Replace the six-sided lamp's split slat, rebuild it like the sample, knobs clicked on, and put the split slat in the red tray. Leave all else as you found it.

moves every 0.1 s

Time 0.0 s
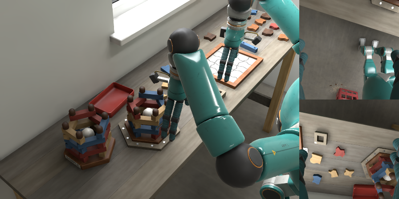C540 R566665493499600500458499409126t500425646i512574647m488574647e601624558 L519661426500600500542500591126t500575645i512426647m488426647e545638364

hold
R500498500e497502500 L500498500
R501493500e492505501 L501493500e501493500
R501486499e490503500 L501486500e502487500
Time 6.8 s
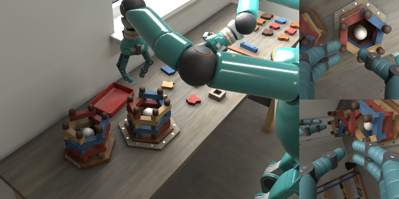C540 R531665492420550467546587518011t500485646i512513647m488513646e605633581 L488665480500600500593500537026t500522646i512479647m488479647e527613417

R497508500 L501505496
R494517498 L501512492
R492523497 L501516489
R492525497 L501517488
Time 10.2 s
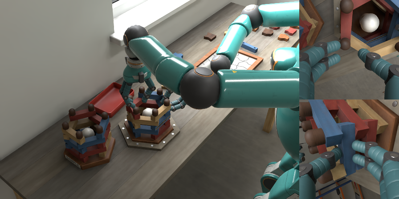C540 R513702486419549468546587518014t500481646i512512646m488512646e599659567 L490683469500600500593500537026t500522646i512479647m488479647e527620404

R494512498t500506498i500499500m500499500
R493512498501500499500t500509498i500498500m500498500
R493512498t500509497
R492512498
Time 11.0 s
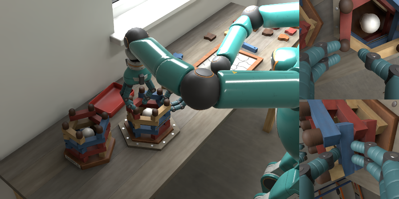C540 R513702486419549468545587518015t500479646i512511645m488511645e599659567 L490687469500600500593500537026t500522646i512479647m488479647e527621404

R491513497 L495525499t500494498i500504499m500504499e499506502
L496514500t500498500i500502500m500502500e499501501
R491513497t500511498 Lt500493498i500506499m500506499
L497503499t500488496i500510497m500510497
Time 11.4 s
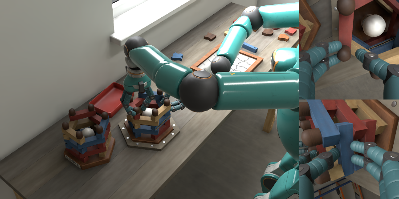C540 R513702486419548468545588518015t500478646i512510645m488510645e599660567 L489692469500600500593500537019t500517644i512482646m488481646e527624405

Lt500502501i500500501m500501500
Lt500501502m500499500
Lt500498500i500504499m500505499
Lt500479490i500518493m500518493
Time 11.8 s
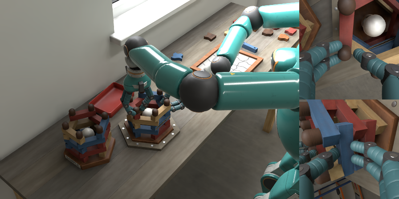C540 R513702486419548468545588518015t500478646i512510644m488510644e599660567 L489692469500600500593500537014t500513644i512482647m488482646e527623405

Lt500468479i500529485m500529486
Lt500469478i500531484m500530484
Lt500469478i500532484m500530485
hold
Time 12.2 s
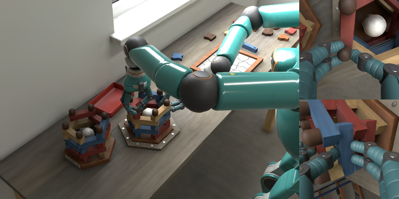C540 R513702486419548468545587518015t500478646i512510644m488510644e599660567 L489692469500600500593501537007t500508641i512484646m488485645e527623405

Lt500471481i500531484
Li500531483
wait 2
L498498500
L498495500
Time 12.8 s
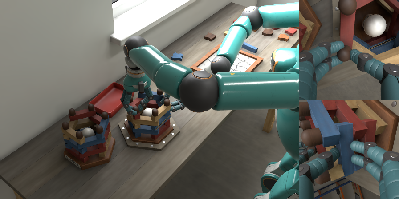C540 R513702486419548468545587518015t500478646i512510644m488510644e599660567 L489691469500600500593500537007t500508641i512484646m488485646e527623405

L497490500
L498489500t500472482i500532483m500530484
L497490500
R491513497 L496492500
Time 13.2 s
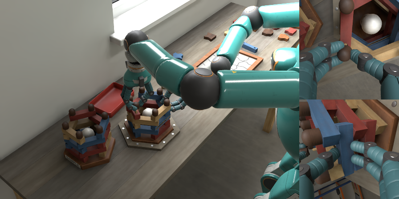C540 R513702486419548468545587518015t500478646i512510645m488510644e599660567 L490686469500600500593500537007t500508641i512485646m488485646e527621404

R491514497 L496496499
hold
hold
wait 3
L495503499
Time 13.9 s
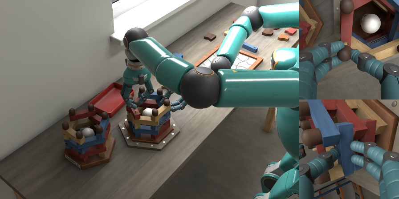C540 R513702486419548468545588518015t500478646i512510644m488510644e599660567 L490685469500600500593500537007t500508641i512485646m488485646e527621404

L493504498
hold
hold
hold
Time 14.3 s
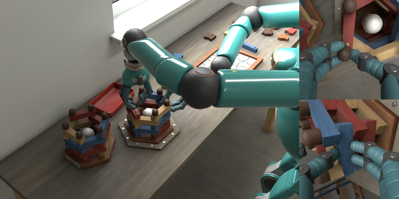C540 R513702486419548468545588518015t500478646i512510644m488510644e599660567 L489685469500600500593500537007t500508641i512485646m488485646e527621405

L496505489
L496509477t500473483i500532482m500530484
L496513460
L496516448
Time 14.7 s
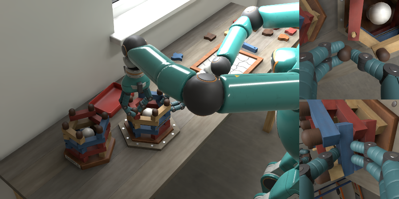C540 R513702486419548468545588518015t500478646i512510644m488510644e599660567 L489688460500600500593500537007t500509642i512485646m488485646e529621397

L496521442
L496525443
L496531446
L496537450
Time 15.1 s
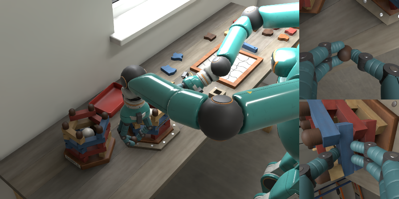C540 R513702486419548468545588518015t500478646i512510644m488510644e599660567 L488698435500600500593500537007t500509642i512485646m488485646e536623380

L497546460
L497552471e503513493
L497550484
L496542494
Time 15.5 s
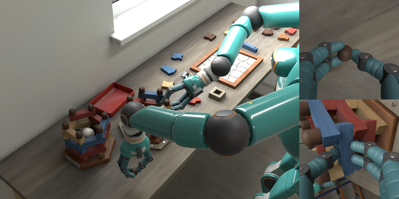C540 R513702486419548468545588518015t500478646i512510644m488510644e599660567 L488717423500600500593500538007t500509642i512485646m488485646e538628376

L497529498
L497516499
L497507500
hold
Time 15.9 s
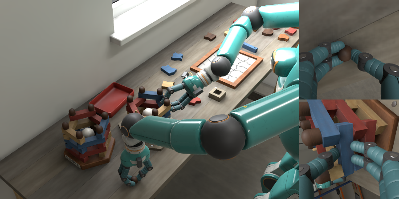C540 R513702486419548468545588518015t500478646i512510644m488510644e599660567 L488725422500600500593500538007t500509642i512485646m488485645e537632377

hold
Lt500486493i500517493m500516493
Lt500501500i500501500m500501500
Lt500501500i500499500m500499500
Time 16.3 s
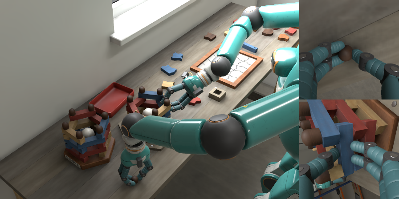C540 R513702486419548468545588518015t500478646i512510644m488510644e599660567 L488725422500600500593500538010t500512643i512485646m488485646e537632377

Lt500501499i500497500m500497500
Lt500502499i500496500m500496500
Li500496500
Lm500497500
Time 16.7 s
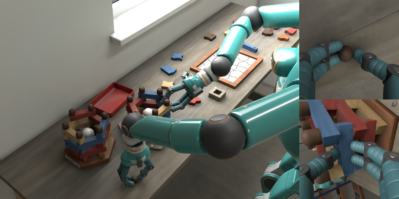C540 R513702486419548468545588518015t500478646i512510644m488510644e599660567 L488725422500600500593500538015t500514642i512481646m488481646e537632377

Li500497500
L497495499
L497481499
L496465505t500503502
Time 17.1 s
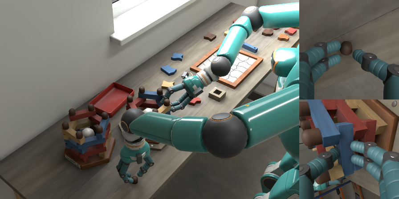C540 R513702486419548468545588518015t500478646i512510644m488510644e599660567 L488719422500600500593500538018t500514642i512479646m488480646e538630376

L496453515t500506503i500500501
L495450529t500507503m500499501
L493456541i500500501
L493465551t500503501e484491532
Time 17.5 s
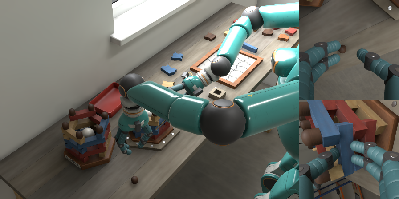C540 R513702486419548468545588518015t500478646i512510644m488510644e599660567 L487698437500600500593500537025t500521645i512479647m488478647e536624380

R490514497 L492470557
L491475559
L491479561t500501500
L492483561
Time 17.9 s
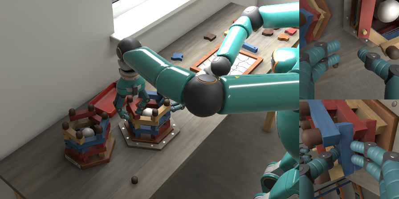C540 R513702486419548468545588518015t500478646i512510644m488510644e599660567 L485686463500600500593500537026t500522645i512479647m488478647e528622399

L492486561
L492492552
L493500537
L494505520
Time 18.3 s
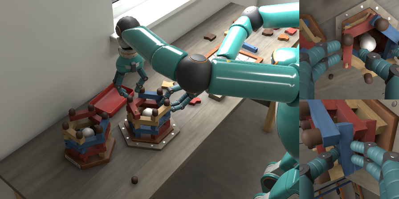C540 R513702486419548468545588518015t500478646i512510644m488510644e599660567 L483683483500600500593500537027t500522645i512479647m488478647e525622420

L496505507
hold
L496503499
hold
hold
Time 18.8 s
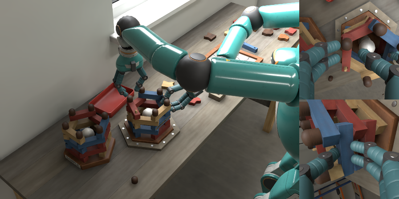C540 R513702486419548468545588518015t500478646i512510644m488510644e599660567 L483683484500600500593500537027t500522645i512479647m488478647e525623422

hold
L496516499
L496528499t500498500i500502500m500503500
L496527499t500495499i500505499m500505499
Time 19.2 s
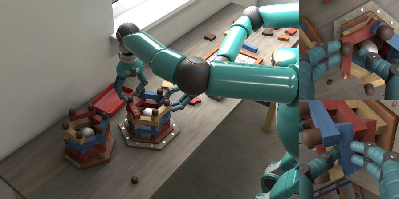C540 R513702486419548468545588518015t500478646i512510644m488510644e599660567 L483690484500600500593500537025t500521645i512480647m488480647e525626422

L496516500t500497500i500504500m500503500
L497508499t500496500i500505500m500505500
Lt500497501i500505500
Lt500496501i500505500m500500499
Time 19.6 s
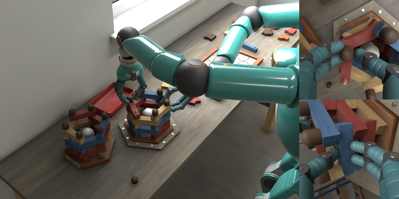C540 R513702486419548468545588518015t500478646i512510644m488510644e599660567 L483692484500600500593500537016t500517645i512484647m488483647e525627422

Lt500496501i500501500m500499500
Lt500495500
Lt500492496i500508497m500508498
Lt500478487i500521491m500520492
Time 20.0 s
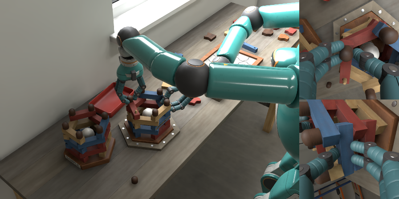C540 R513702486419548468545588518015t500478646i512510644m488510644e599660567 L483692484500600500593500537011t500512645i512485647m488484646e525627422

Lt500467477i500531483m500530485
Lt500465475i500532482m500530484
Lt500469480i500529485m500527487
L497499499t500475485i500525488m500522490
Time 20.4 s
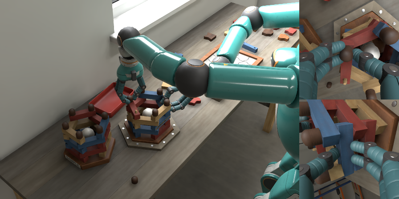C540 R513702486419548468545588518015t500478646i512510644m488510644e599660567 L483692484499600500593501537009t500511644i512486646m488485646e525627422

L497495499
L496490500t500474485i500527487m500524489
L496489498t500478488i500523489m500520491
L497489494t500481490i500521491m500517492
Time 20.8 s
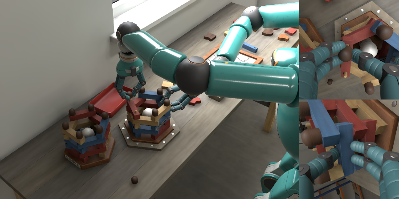C540 R513702486419548468545588518015t500478646i512510644m488510644e599660567 L483687483500600500593500537007t500510644i512486646m488486646e525625422

L497489487t500484492i500519492m500516493
L498496470t500485493i500517493m500514494e502491472
L498505454t500486494i500516494m500513495e503493457
L498512443t500487494i500515494m500512495
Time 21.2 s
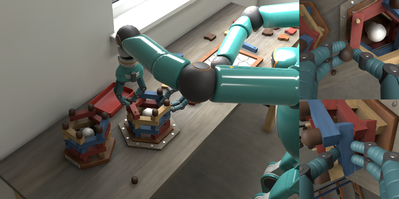C540 R513702486419548468545588518015t500478646i512510644m488510644e599660567 L484685469499600500593501537008t500512644i512487647m488486646e526621410

L499519441t500487494i500514494m500511495
L498521442t500488495i500513495m500510496
L499528444t500489495
L499535448i500512495
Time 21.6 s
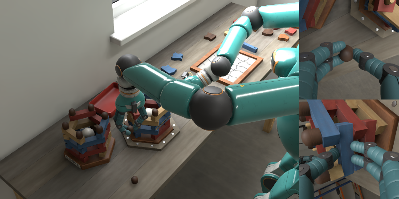C540 R513702486419548468545588518015t500478646i512510644m488510644e599660567 L485695445500600500593500537009t500512645i512487647m488486646e531623390

L498541454m500509496
L498550464t500489496m500509497
L498555475
L497551487
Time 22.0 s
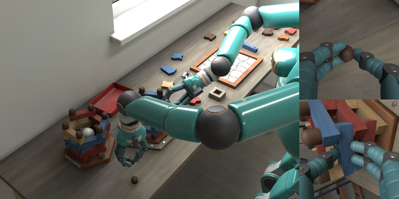C540 R513702486419548468545588518015t500478646i512510644m488510644e599660567 L485715431500600500593500538009t500513645i512487646m488486646e535629381

L497542495499501500500t500489495i500511496m500508497
L497529499t500490495i500510496
L497517500t500491496m500507497e498504505
hold
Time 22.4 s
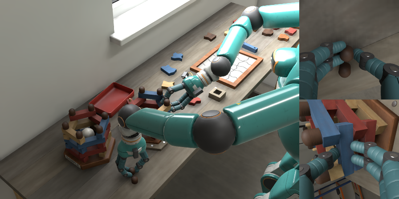C540 R513702486419548468545588518015t500478646i512510644m488510644e599660567 L485725431499600499593501537009t500513645i512487646m488486646e533635383

Lt500489496i500511496m500508497
Lt500485494i500514495m500511496
R490515497 Lt500483492i500516494m500513495
Lt500482491i500516493m500514494
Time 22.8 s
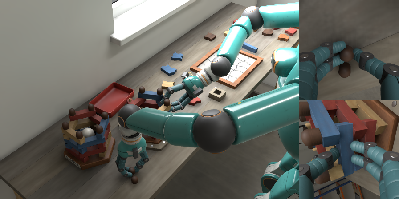C540 R513702486418548468545588518015t500478646i512510644m488510644e599660567 L485725431499600500593501537008t500512645i512487646m488486646e533634384

L497504499t500483492m500513495
L497503500t500488494i500512495m500510496
Lt500496499i500504499m500503499
Lt500501500i500499500m500499500
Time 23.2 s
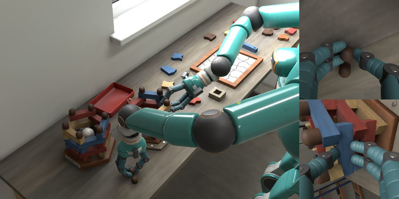C540 R513702486418548468545588518015t500478646i512510644m488510644e599660567 L485725431499600499593501537010t500513645i512487646m488486646e533634384

Lt500502500i500498500m500498500
Lt500503500i500497500m500497500
L497503499t500504500i500496500m500496500
Lt500508500i500492500m500493500
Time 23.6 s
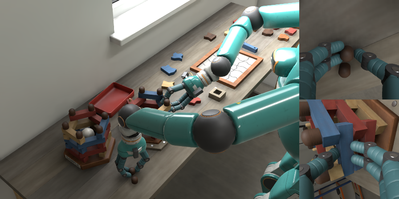C540 R513702486418548468545588518015t500478646i512510644m488510644e599660567 L485725431499600499593501537017t500516645i512483646m488482646e533634384

Lt500509500i500492500
Lt500509501i500493500m500498500
Li500498500
L497500500t500502500i500501500
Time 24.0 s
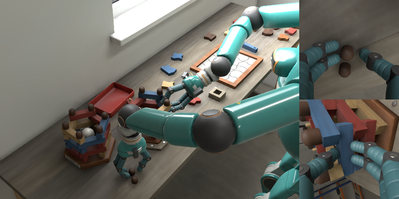C540 R513702486418548468545588518015t500478646i512510644m488510644e599660567 L485725431500600499593501537030t500525645i512477646m488478646e533634384

L497489500t500491497i500508498m500506498
L497474501t500481494i500514496m500512496
L498459506t500476490i500518493m500516494
L499451514501500499500t500506503i500495502m500495502
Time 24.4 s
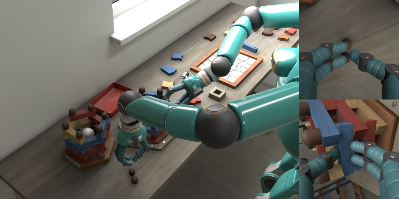C540 R513702486418548468545588518015t500478646i512510644m488510644e599660567 L486710433499600500593501537000t500505638i512491642m488491642e534629382

L500453526
L501460538
L502468547
L503474551e488491534
